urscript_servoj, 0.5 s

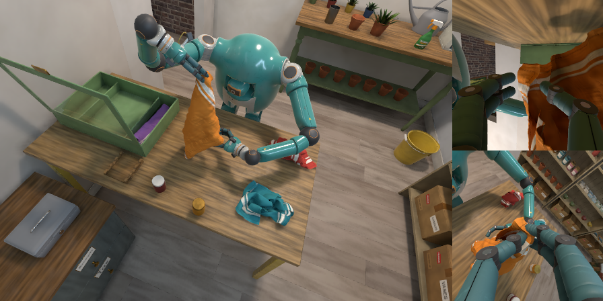R joints 111 48 -19 72 118 -105 19, 487 -67 481, -14 78 -62, 66 53 53, 0, tips 0 -7 146, 12 4 147, -12 5 147. L joints 74 52 -57 90 -31 61 2, 436 -13 118, -38 -90 -21, 92 -39 0, 35, tips 0 27 146, 12 -26 147, -12 -26 147. Torso joints 417. Base. Camera 1133 219 1021, -57 -14 -81, -36 93 9
servoj([1.9369, 0.8407, -0.3244, 1.2552, 2.0511, -1.8364, 0.3281]) # right
rq_move(255) # right
set_thumb([0.000, -0.007, 0.146]) # right
set_index([0.012, 0.004, 0.147]) # right
set_middle([-0.012, 0.005, 0.147]) # right
servoj([1.2913, 0.9036, -1.0034, 1.5754, -0.5491, 1.0700, 0.0266]) # left
rq_move(183) # left
set_thumb([0.000, 0.027, 0.146]) # left
set_index([0.012, -0.026, 0.147]) # left
set_middle([-0.012, -0.026, 0.147]) # left
set_torso([0.417])
set_base([0.000, 0.000, 0.0000])

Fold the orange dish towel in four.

rq_move(254) # right
set_thumb([0.000, 0.017, 0.132]) # right
set_index([0.012, -0.015, 0.137]) # right
set_middle([-0.012, -0.014, 0.137]) # right
servoj([1.3059, 0.8799, -1.0105, 1.5524, -0.5536, 1.0891, 0.0246]) # left
rq_move(184) # left
set_base([0.000, 0.000, -0.0001])
